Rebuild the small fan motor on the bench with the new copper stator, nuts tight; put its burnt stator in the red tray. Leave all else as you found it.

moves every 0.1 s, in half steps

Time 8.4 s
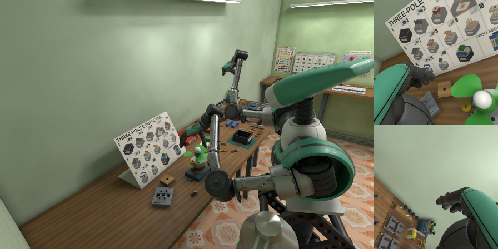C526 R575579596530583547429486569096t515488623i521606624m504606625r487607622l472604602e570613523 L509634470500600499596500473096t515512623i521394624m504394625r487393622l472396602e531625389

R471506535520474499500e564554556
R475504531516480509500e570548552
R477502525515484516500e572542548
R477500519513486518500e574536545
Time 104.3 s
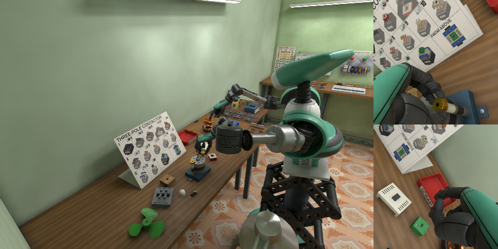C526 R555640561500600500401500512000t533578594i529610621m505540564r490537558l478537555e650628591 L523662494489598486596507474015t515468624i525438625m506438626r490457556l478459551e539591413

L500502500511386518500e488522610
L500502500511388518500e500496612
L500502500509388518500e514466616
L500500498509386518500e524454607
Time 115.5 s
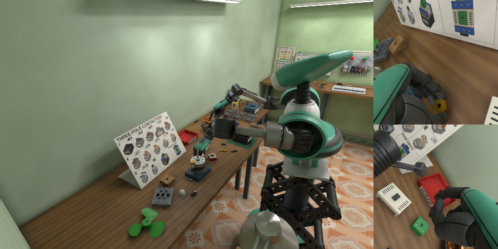C526 R555641562500600500401500512000t533578594i529610621m505540564r490537558l478537555e650628591 L519687516503600496586500551017t514471625i524439626m507440625r490457556l478458551e543603454

L500504500
hold
hold
Lt502493498i499505498m500502499
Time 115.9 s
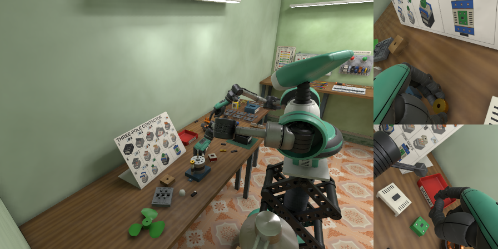C526 R555641561500600500401500512000t533578594i529610621m505540564r490537558l478537555e650628591 L519687516502600496586500551017t514471624i524439626m507440625r490457556l478458551e543603454

Lt501498500i500502500m500501500
Lt500501500i500499500m500499500
Lt500501500i500498500m500498500
Lt500502500i500498500m500498500
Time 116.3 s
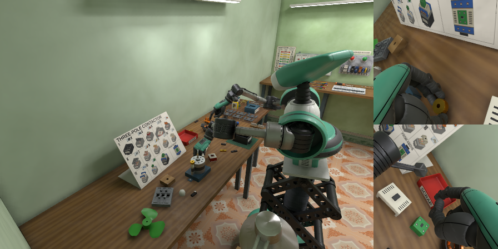C526 R555641562500600500401500512000t533578594i529610621m505540564r490537558l478537555e650628591 L519688516502600496586500551020t514473625i524437626m507439625r490457556l478458551e543603454

Lt500502500i500497500m500497500
Lt500505500i500493500m500493500r500501501l500501501
Lt501503500m500493500r500501502l500500503
Lt501501500r500501505l501502505
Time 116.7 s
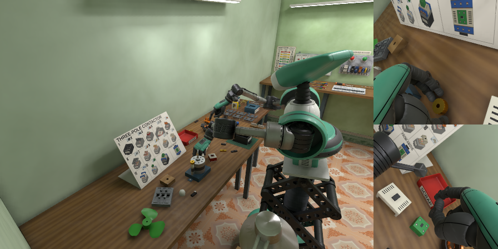C526 R555641562500600500401500512000t533578594i529610621m505540564r490537558l478537555e650628591 L519688516503600496586500551031t514477625i524431626m507432625r490458557l478459553e543603454

Lr500501504l500501503
L500498500r500501506l501502505
Li499501500r500501505
L500492500r500501505
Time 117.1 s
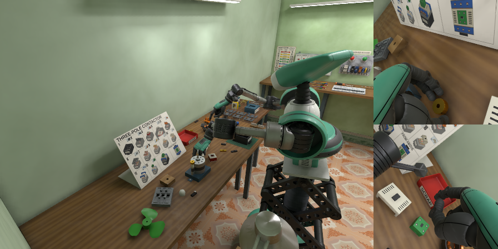C526 R555641562500600500401500512000t533578594i529610621m505540564r490537558l478537555e650628591 L519688516503600496586500551031t515476625i524430626m507431625r490460564l479461558e543603454

L500466500r500500502l500500501e498476496
L500434498500502500500r500500501l500500501e496456488
L500404494500514500500
L500392486502530498500
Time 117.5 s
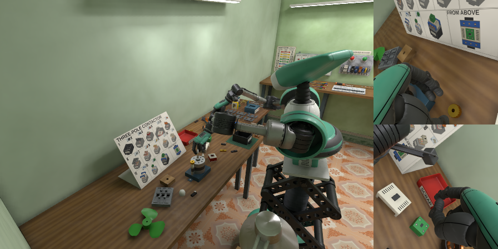C526 R555641562500600500401500512000t533578594i529610621m505540564r490537558l478537555e650628591 L519673516502600496589500545030t515476625i523431626m507431625r490460566l479461560e542595451

L495406474504560498500
L491430466506586498500e484446374
L489450460508598498500e491462360
Re500498502 L489458460508600496500e503478356
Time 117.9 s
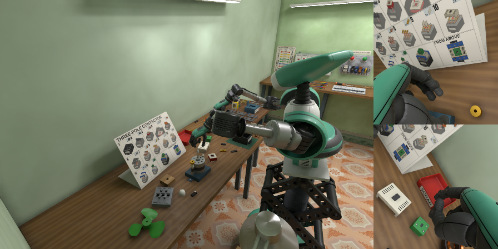C526 R555641562500600500401500512000t533578594i529610621m505540564r490537558l478537555e650628591 L517659509503600500599497487030t515476625i523431626m507431625r490460566l479461560e539584428

L491462460508600496500e515494361
L489458462510600498500
L491466464508592500500
L489468468508582500500
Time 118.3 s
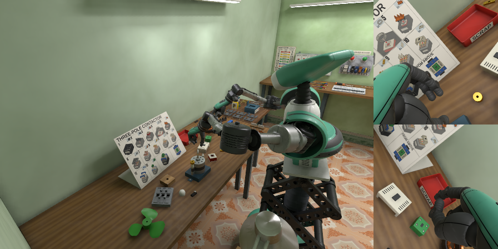C526 R555641561500600500401500512000t533578594i529610621m505540564r490537558l478537555e650628591 L516651502505600502568498427030t515476625i523431626m507431625r490460566l479461560e543585402

L489470472508578500500
L489472472510576500500
L491472470510578502500
L491474468510584502500e498554490
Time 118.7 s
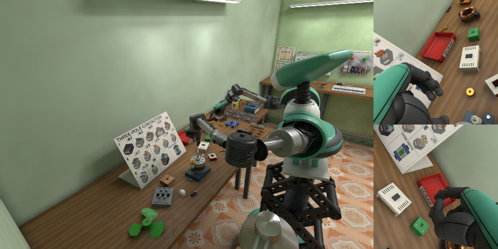C526 R555641562500600500401500512000t533578594i529610621m505540564r490537558l478537555e650628591 L514645496506600505520504402030t515476625i523431626m507431625r490460566l479461560e546590393

L491478466510592504500
L489488462510596504500
L489492464512600506500
L491498464512602506500
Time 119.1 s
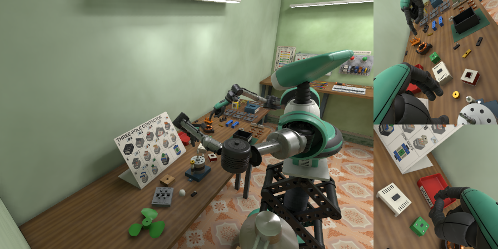C526 R555641562500600500401500512000t533578594i529610621m505540564r490537558l478537555e650628591 L511642488506599509453511412030t515476625i523431626m507431625r490460566l479461560e543599396

L491500462512602508500e474508569
L491502462510602508500e477500577
L489502462510602508500e481494581
L491510462510602508500e485494579
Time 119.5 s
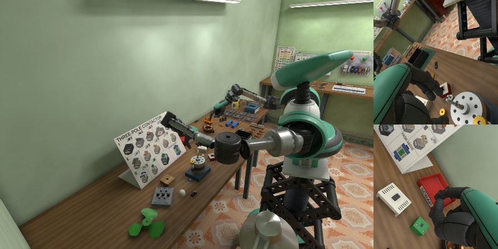C526 R555641562500600500401500512000t533578594i529610621m505540564r490537558l478537555e650628591 L509642480509599514407513466030t515476625i523431626m507431625r490460566l479461560e539600410

L491520462510600510500e490496566
L491532466510590510500e494496552
L493542472508578510500e497488536
L495534480504552506500e499484524
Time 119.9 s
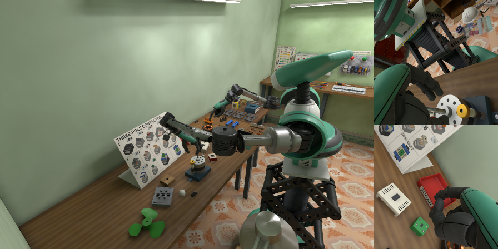C526 R555641562500600500401500512000t533578594i529610621m505540564r490537558l478537555e650628591 L507649474511598516404507526030t515476625i523431626m507431625r490460566l479461560e538598420

L500518490
L500504498
L500500500498500502500
hold
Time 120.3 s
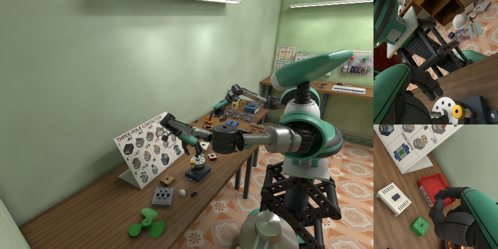C526 R555641562500600500401500512000t533578594i529610621m505540564r490537558l478537555e650628591 L507650473511598515405506531030t515476625i523431626m507431625r490460566l479461560e538597421

hold
L500520500
L498538500
L498548500500502498500
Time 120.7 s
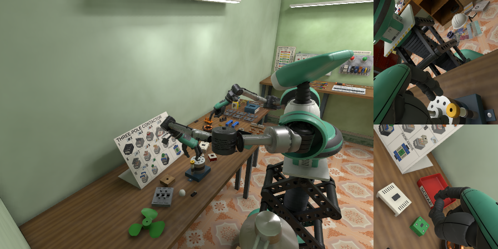C526 R555641562500600500401500512000t533578594i529610621m505540564r490537558l478537555e650628591 L507655473511598515405506531030t515476625i523431626m507431625r490460566l479461560e538599422

L498544500
L500538500500500500500
L500528500
L502514500
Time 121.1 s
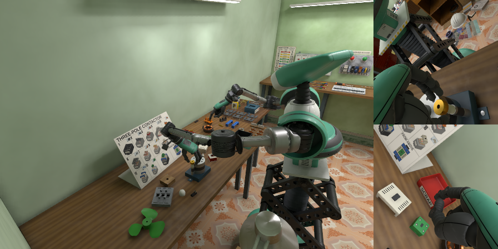C526 R555641562500600500401500512000t533578594i529610621m505540564r490537558l478537555e650628591 L507663473512598515405507531030t515476625i523431626m507431625r490460566l479461560e537603423

hold
hold
hold
Lt500494500i500507500m500505500
hold
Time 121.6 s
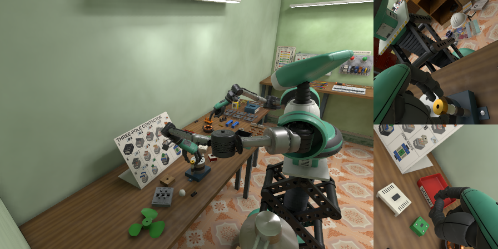C526 R555641562500600500401500512000t533578594i529610621m505540564r490537558l478537555e650628591 L507663473512598515405507531025t515473625i523434626m507433625r490460566l479461560e537603423

Lt500494500i500507499m500505500
Lt500500499i500507499m500505500
Li500503499m500505500
Lt500498500i500501500m499500500
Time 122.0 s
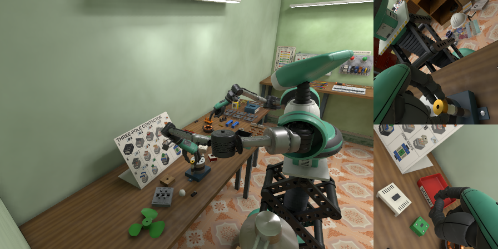C526 R555641562500600500401500512000t533578594i529610621m505540564r490537558l478537555e650628591 L507663473512598515405507531020t514473624i524439626m507438626r490460566l479461560e537603423

Lt501489498i499503499m499502499r500500499l500500499
Lt502482496i499507498m500505497r500500497l501500497
L500500500t502487497i499506498m500505498
Lt501486496i499507497m500506497r500500497l501499497
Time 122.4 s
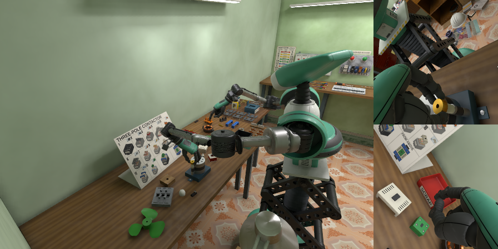C526 R555641562500600500401500512000t533578594i529610621m505540564r490537558l478537555e650628591 L507663473512598515405507531017t515470625i524439626m506438625r490460563l479461557e537603423

L502500500498476496500t501486496r500500497l501500497
L500500500494434490500r500500497l500500498e501504466
L500498498489404484500t502485496i498508498r500500497l500500498
L500498498487392482500t503486496i498507498r500500497l500500498
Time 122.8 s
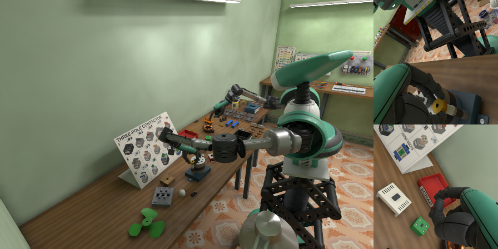C526 R555641562500600500401500512000t533578594i529610621m505540564r490537558l478537555e650628591 L507663473511598515403514482016t513469624i524439625m506437625r491460560l479461554e538604417

L502498500487390480500t504485495i498509497m500507497l500499498e519502405
L502498500487390482500t504483495i498510497m500509497r500499498l500499498
L500498500489390482500t504481494i498511496m500510496
L500498498489388482500l500499499e546488396
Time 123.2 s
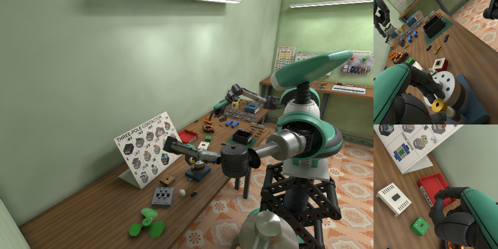C526 R555641562500600500401500512000t533578594i529610621m505540564r490537558l478537555e650628591 L507663473512598514446518418016t513469624i524439626m507437625r491459557l479460552e543604397

L500498498489388482500t505482494m499510496r499499499
L502498498487390482500i497512496l500499499
L500498500489398484500
L500500500492412486500r500498499e533476457
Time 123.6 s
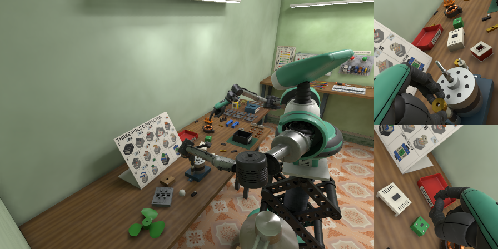C526 R555641562500600500401500512000t533578594i529610621m505540564r490537558l478537555e650628591 L507663473512598514519512403015t515468624i524438626m506438624r490459556l478458551e553601380

L500500498492422488500
L502500498492426488500
L502500498492428488500
L502500498492428488500t502482494i498513495m500508497
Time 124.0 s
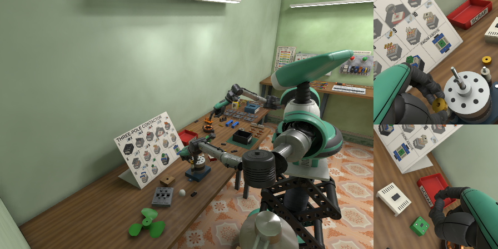C526 R555641562500600500401500512000t533578594i529610621m505540564r490537558l478537555e650628591 L507663473512598515566503425016t516469624i524438626m506438624r490457556l478458551e556597376

L502500498490426488500e490482512
L500500498490418486500
L500500498488412486500
L500500498487404484500
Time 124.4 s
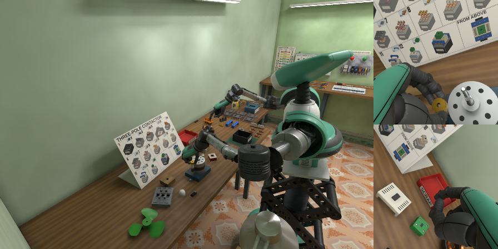C526 R555641562500600500401500512000t533578594i529610621m505540564r490537558l478537555e650628591 L507663474512598515596492474015t515469624i525439625m506439624r490457556l478458551e554594380

L500500498485394482500t503484495i497511496m500506498e453470576
L500500498485390482500t502487496i498509497m500504499
L500500498485390482500m500503500
L502500498487390482500e463486595
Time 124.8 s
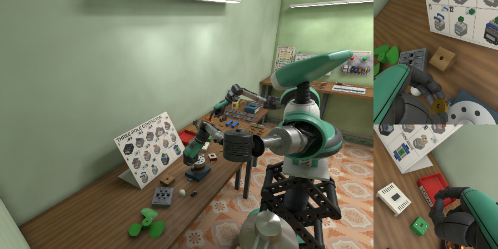C526 R555641562500600500401500512000t533578594i529610621m505540564r490537558l478537555e650628591 L507663474511598515585482550016t515471624i525440625m506440624r490457556l478458551e544589396

L502500498487390480500t502485496
L502500498487390480500e477500587
L502500500487394482500t503482495
L502500500492430488500t503480494i497509497m500504499
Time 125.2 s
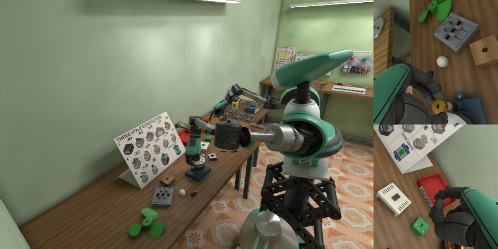C526 R555641562500600500401500512000t533578594i529610621m505540564r490537558l478537555e650628591 L507663473511598515525483595016t515471625i525440625m506439625r490457556l478458551e539589414

L502500500496472494500t503478493i497510497m500505498
L502500498t503479493
hold
Lt502483495i498509497m500504498
L502500498502504500500t501493498i499503499m500502499
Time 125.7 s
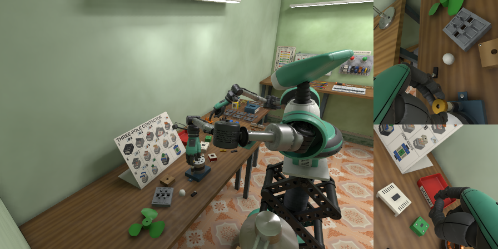C526 R555641562500600500401500512000t533578594i529610621m505540564r490537558l478537555e650628591 L507663473511598514519484597016t515470625i524440625m506440625r490457556l478458551e539590417

L502500498504512500500t500501500i500499500m500499500
L502500498506542506500t500501500
L500498498510576512500t499501500i500498500m500498500e510488450
L500498498513598516500t499502500i500498500m500497500
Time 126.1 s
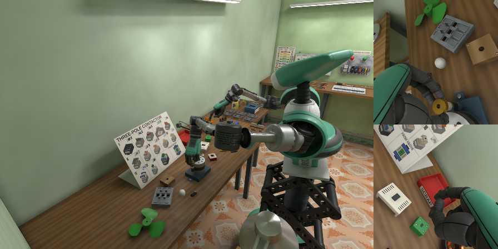C526 R555641562500600500401500512000t533578594i529610621m505540564r490537558l478537555e650628591 L507663473512598515545482587021t515473625i524438625m505438625r490457556l478458551e540588411

L500498500515606518500t499503500i500497500m500496500e523494417
L500500500515610518500t500503499
L500498500513612518500t500501500
L500496500515612518500i500499500m500499500r500501502l500501501e545520406
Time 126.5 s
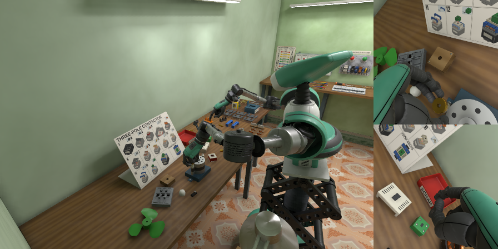C526 R555641562500600500401500512000t533578594i529610621m505540564r490537558l478537555e650628591 L507663473513598514594484528027t515476624i524435625m506434625r490457556l478458551e546590393

L502498498515610518500t500498500i500498500r500502504l500501504
L502498498515604518500m501499501r500501503l501502506
L500500498513598516500r500501506
L498498500512588514500l500500503
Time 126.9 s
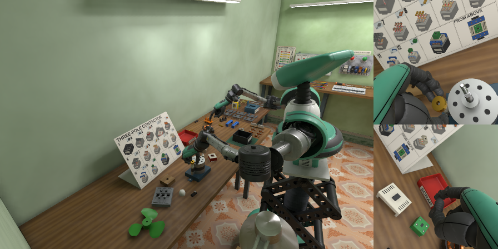C526 R555641561500600500401500512000t533578594i529610621m505540564r490537558l478537555e650628591 L507663473513598514589495455027t515475625i524433625m506433626r490459560l479461556e554594379

L498498500512580514500r500501504l500500502e513506484
L498498500512574512500l500500502
L496496500510570512500r500500502e498522502
L498498500510572512500
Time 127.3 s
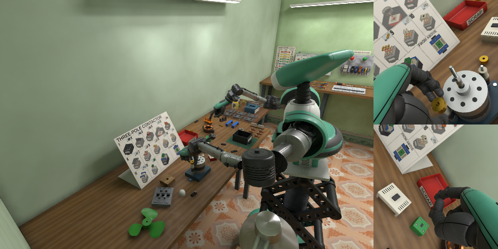C526 R555641562500600500401500512000t533578594i529610621m505540564r490537558l478537555e650628591 L507663473512598514558505419027t515474624i524433625m506433626r490460564l478461558e556597376

L500500498510574512500l501500501e486532514
L500498500510580514500
L500500502512592514500
L500498504513602516500
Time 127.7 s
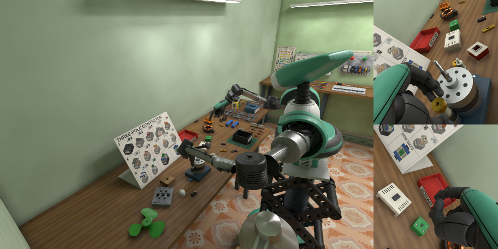C526 R555641561500600500401500512000t533578594i529610621m505540564r490537558l478537555e650628591 L507663473512598514497515401027t515474624i524433625m507433626r490459566l479461559e551602382

L500498502515608518500e451514582
L500500500515610518500
L500500500513612518500
L502502502513612520500e464504605
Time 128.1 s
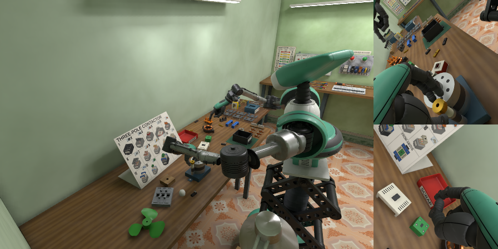C526 R555641561500600500401500512000t533578594i529610621m505540564r490537558l478537555e650628591 L507663473512598516427519434027t515474624i524433625m507433626r490459566l479461559e542606400

L502500502513612520500
L500500500511610520500
L500498498509610520500e487486587
L500498498509594518500
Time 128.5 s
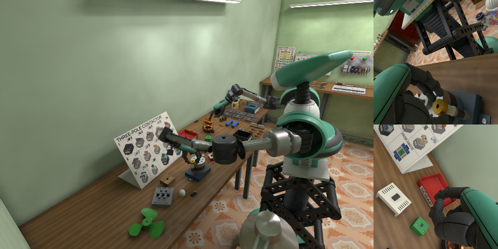C526 R555641562500600500401500512000t533578594i529610621m505540564r490537558l478537555e650628591 L507663473512598516401511507027t515474624i524433625m507433626r490459566l479461559e538605419

L498498498504554510500
L498500498498520504500
hold
hold
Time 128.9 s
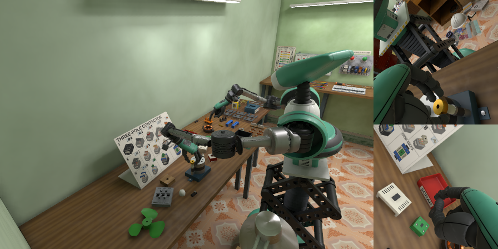C526 R555641562500600500401500512000t533578594i529610621m505540564r490537558l478537555e650628591 L507663473512598515405507532027t515474624i524433625m507433626r490459566l479461559e538604423

hold
Lt500498500i499502500m500503500
Lt500494500i499505500m500506500
Lm500506500
Lt500499500i500505500m500506500
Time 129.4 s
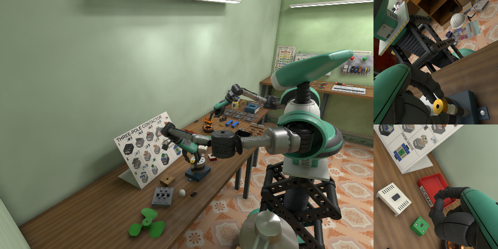C526 R555641562500600500401500512000t533578594i529610621m505540564r490537558l478537555e650628591 L507663473512598515405507531021t515472625i523436625m507437626r490459566l479461559e538604423

Li500505500m500501499
Li500505500
Lt501494499i500501499m500504498
Lt501487497i499503498m499508497r500500499l500500498
Lt501485496i499504498m499509497r500500497
Li499505498l500500497
